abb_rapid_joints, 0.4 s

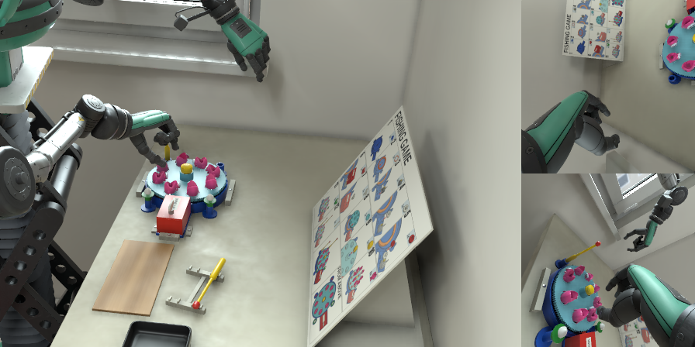R joints 12 37 -77 121 -35 -46 42, 293 45 898, 52 7 -85, 51 78 37, 20, tips 15 23 124, 15 71 125, 6 43 73, -10 41 63, -21 39 59. L joints 18 51 -26 114 43 -66 -27, 482 259 997, 27 38 -89, -60 79 15, 25, tips 15 -19 124, 15 -74 126, 6 -44 74, -10 -40 66, -22 -39 60. Torso joints 398. Base. Camera 341 -1136 1549, 11 85 -51, 99 -9 5
T_ROB_R: MoveAbsJ [12.3,37.3,-76.8,120.6,-35.2,-46.2,41.8], vmax, fine, tool0;
T_ROB_R: g_MoveTo 19.6;
T_ROB_R: Set_thumb [15.4,22.5,124.2];
T_ROB_R: Set_index [15.2,71.3,125.2];
T_ROB_R: Set_middle [6.2,42.9,73.0];
T_ROB_R: Set_ring [-9.8,41.0,63.5];
T_ROB_R: Set_little [-21.2,38.9,58.8];
T_ROB_L: MoveAbsJ [18.1,51.4,-25.9,113.5,42.6,-65.6,-27.1], vmax, fine, tool0;
T_ROB_L: g_MoveTo 24.7;
T_ROB_L: Set_thumb [14.8,-19.3,123.9];
T_ROB_L: Set_index [15.3,-74.3,125.6];
T_ROB_L: Set_middle [6.2,-43.5,74.3];
T_ROB_L: Set_ring [-9.9,-39.8,66.1];
T_ROB_L: Set_little [-21.6,-38.8,59.6];
Set_torso [398.2];
Set_base [0.0,0.0,0.0];

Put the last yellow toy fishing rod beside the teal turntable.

T_ROB_R: MoveAbsJ [1.6,52.0,-60.1,124.2,-35.6,-37.2,74.7], vmax, fine, tool0;
T_ROB_R: Set_thumb [15.4,22.4,124.3];
T_ROB_R: Set_index [14.9,71.4,125.1];
T_ROB_R: Set_middle [6.0,43.3,74.7];
T_ROB_R: Set_ring [-9.8,40.0,65.6];
T_ROB_R: Set_little [-21.3,38.9,59.6];
T_ROB_L: MoveAbsJ [18.2,51.4,-25.9,113.5,42.6,-65.7,-27.1], vmax, fine, tool0;
T_ROB_L: Set_thumb [14.9,-18.8,124.0];
T_ROB_L: Set_index [15.3,-73.7,125.5];
T_ROB_L: Set_middle [6.2,-43.6,74.5];
T_ROB_L: Set_ring [-10.0,-40.1,65.6];
T_ROB_L: Set_little [-21.4,-38.8,59.6];
Set_torso [397.3];
Set_base [0.0,0.1,0.0];
